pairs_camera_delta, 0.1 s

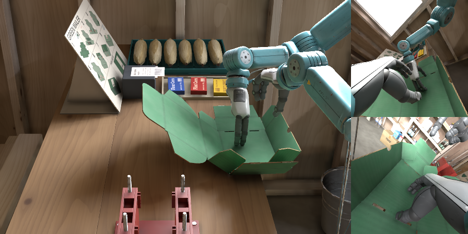R 189 53 1469, -1 88 47, -6 47 -88, 66, tips 17 5 124, 21 85 125, 4 86 125. L 243 -34 1308, -9 75 66, 43 63 -65, 55, tips 15 -12 124, 21 -82 125, 4 -82 125. Base. Camera 772, 0 -88 -48

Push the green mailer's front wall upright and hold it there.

R: position x=+3 y=+11 z=+9 rotation rx=+0.5 ry=+0.2 rz=-0.6 grip=-2 thumb thumb_x=-1 thumb_y=+3 thumb_z=+0 index index_x=+1 index_y=+0 index_z=+0 middle middle_x=+0 middle_y=+0 middle_z=+1 | L: position x=+11 y=+9 z=+2 rotation rx=-2.5 ry=-6.9 rz=-6.2 grip=+4 thumb thumb_x=+0 thumb_y=+3 thumb_z=+0 index index_x=+0 index_y=-2 index_z=+0 middle middle_x=+0 middle_y=-3 middle_z=+0
